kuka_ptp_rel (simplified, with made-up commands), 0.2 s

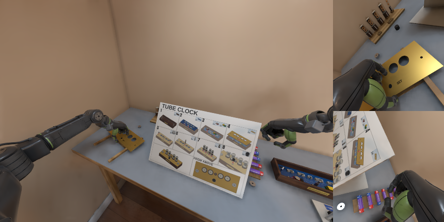R joints 88 64 -74 91 93 -68 -7, 537 -318 975, -1 -1 -100, 84 54 -1, 4, tips 17 33 106, 18 61 108, 7 44 74, -10 40 66, -22 39 59. L joints 68 60 -71 70 93 -54 -24, 578 397 820, -3 2 -100, -88 47 4, 32, tips 15 -16 124, 15 -81 125, 7 -44 65, -10 -41 58, -21 -41 52. Torso joints 343. Base. Camera 111 19 1335, 84 18 -52, 21 -98 0

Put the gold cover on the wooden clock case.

L: PTP_REL {A1 0.60, A2 0.21, A3 0.24, A4 0.36, A5 -0.14, A6 -0.82, A7 0.37}
L: GRIP(16.4)
L: SET_middle({middle_x 0.0, middle_y -0.3, middle_z -1.1})
L: SET_ring({ring_x -1.0, ring_y -0.7, ring_z -0.7})
